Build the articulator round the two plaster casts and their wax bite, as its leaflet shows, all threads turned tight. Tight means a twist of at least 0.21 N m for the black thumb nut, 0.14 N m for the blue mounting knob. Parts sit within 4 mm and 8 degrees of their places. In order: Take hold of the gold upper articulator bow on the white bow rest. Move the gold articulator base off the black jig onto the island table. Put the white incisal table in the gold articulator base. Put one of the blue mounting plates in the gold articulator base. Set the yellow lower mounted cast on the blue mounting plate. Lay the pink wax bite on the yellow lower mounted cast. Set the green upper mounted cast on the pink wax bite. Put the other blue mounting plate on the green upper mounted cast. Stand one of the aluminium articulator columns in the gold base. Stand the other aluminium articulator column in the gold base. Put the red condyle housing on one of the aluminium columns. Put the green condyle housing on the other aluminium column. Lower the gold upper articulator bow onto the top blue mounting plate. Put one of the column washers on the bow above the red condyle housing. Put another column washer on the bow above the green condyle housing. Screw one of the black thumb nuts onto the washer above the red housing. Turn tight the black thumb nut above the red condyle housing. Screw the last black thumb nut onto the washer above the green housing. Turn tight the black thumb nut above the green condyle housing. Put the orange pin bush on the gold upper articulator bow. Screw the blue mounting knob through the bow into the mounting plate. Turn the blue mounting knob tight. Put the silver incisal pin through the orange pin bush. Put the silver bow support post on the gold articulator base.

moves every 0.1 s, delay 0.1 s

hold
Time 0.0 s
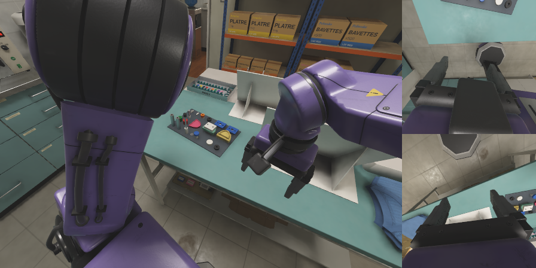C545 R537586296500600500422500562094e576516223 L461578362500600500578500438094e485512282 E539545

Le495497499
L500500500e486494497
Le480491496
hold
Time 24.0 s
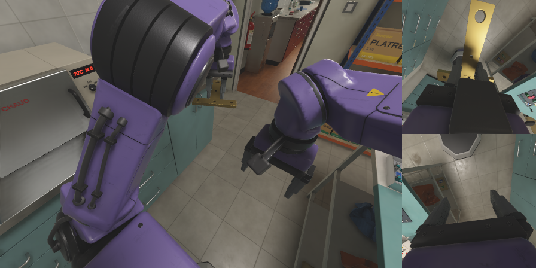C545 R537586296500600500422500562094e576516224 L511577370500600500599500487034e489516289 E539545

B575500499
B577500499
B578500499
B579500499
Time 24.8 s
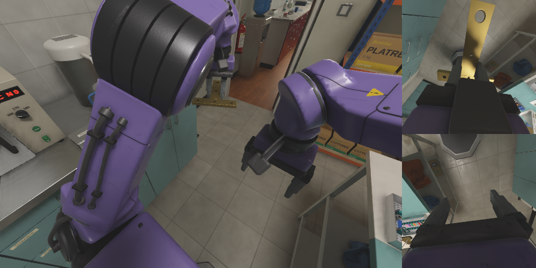C545 R537586296500600500422500562094e576516223 L511577370500600500599500487034e489516289 E539545

B581500499
B581500499
B580500499
B578500499
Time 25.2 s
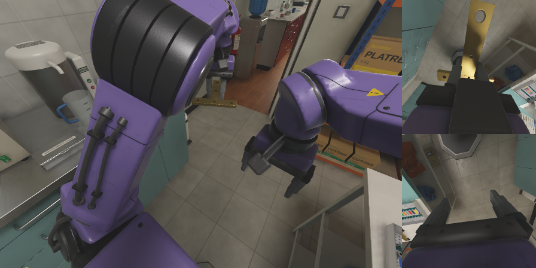C545 R537586296500600500422500562094e576516223 L511577370500600500599500487034e489516289 E539545

B577500499
B576500498
B574500499
B571500499
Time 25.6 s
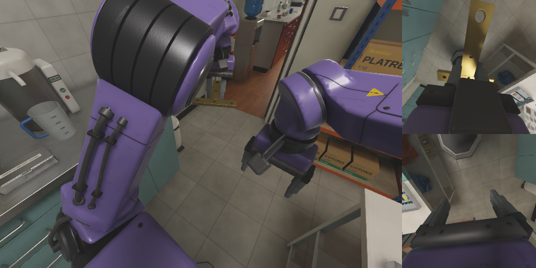C545 R537586296500600500422500562094e576516223 L511577370500600500599500487034e489516289 E539545

B568500499
B566500499
B563500499
B560500499
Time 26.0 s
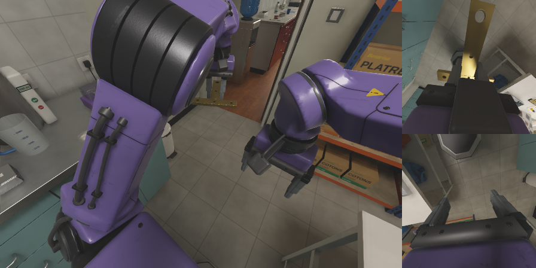C545 R537586296500600500422500562094e576516223 L511577370500600500599500487034e489516289 E539545

B557500499
B553500499
B549500499
B545500499
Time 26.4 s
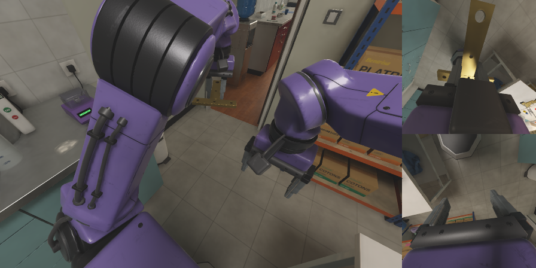C546 R537586296500600500422500562094e575516223 L511577370500600499599500487034e489516289 E539545

B541500499
B537500499
B533500500
B528500500
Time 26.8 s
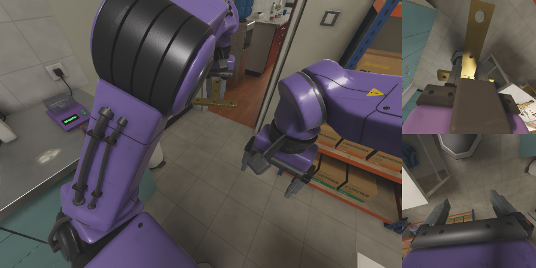C546 R537586296500600500422500562094e576516223 L511577370500600500599500487034e489516289 E539545

B523500500
B519500500
B514500500
B509500500
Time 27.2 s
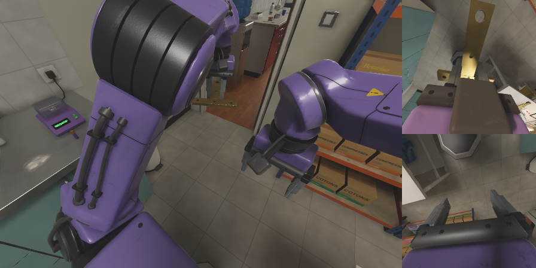C546 R537586296500600500422500562094e576516223 L511577370500600500599500487034e489516289 E539545

hold
hold
hold
E496500
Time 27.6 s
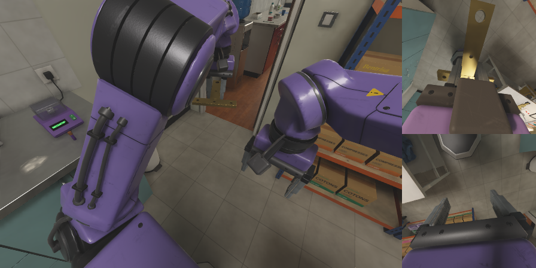C545 R537586296500600500422500562094e576516223 L511577370500600500599500487034e489516289 E539545

E479501
E451502
E418504
E386506
